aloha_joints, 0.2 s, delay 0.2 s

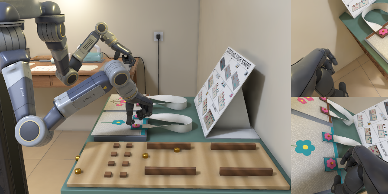R joints 42 36 -50 97 53 -88 -33, 485 -138 51, 0 0 -100, 55 84 0, 17, tips 17 24 106, 17 70 107, 6 43 74, -10 40 66, -21 39 59. L joints 87 38 -41 112 51 -102 -18, 374 440 127, 0 0 -100, -100 0 0, 30, tips 16 -16 107, 16 -78 108, 6 -44 74, -10 -40 66, -21 -39 60. Torso joints 532. Base. Camera 571 -1152 473, -5 95 -30, 100 5 -1
[1.515, 0.657, -0.710, 1.955, 0.887, -1.772, -0.307, 0.31, 0.016, -0.016, 0.107, 0.016, -0.078, 0.108, 0.006, -0.044, 0.074, -0.010, -0.040, 0.066, -0.021, -0.039, 0.060, 0.731, 0.624, -0.880, 1.698, 0.919, -1.531, -0.584, 0.18, 0.017, 0.024, 0.106, 0.017, 0.070, 0.107, 0.006, 0.043, 0.074, -0.010, 0.040, 0.066, -0.021, 0.039, 0.059, 0.532, 0.000, 0.000, 0.000]

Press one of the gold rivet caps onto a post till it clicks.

[1.514, 0.658, -0.709, 1.955, 0.888, -1.773, -0.306, 0.31, 0.016, -0.015, 0.107, 0.016, -0.078, 0.108, 0.006, -0.044, 0.074, -0.010, -0.040, 0.066, -0.021, -0.039, 0.060, 0.885, 0.654, -0.799, 1.642, 0.905, -1.540, -0.582, 0.15, 0.017, 0.026, 0.106, 0.017, 0.067, 0.108, 0.006, 0.044, 0.075, -0.010, 0.040, 0.066, -0.021, 0.039, 0.059, 0.532, 0.000, 0.000, 0.000]
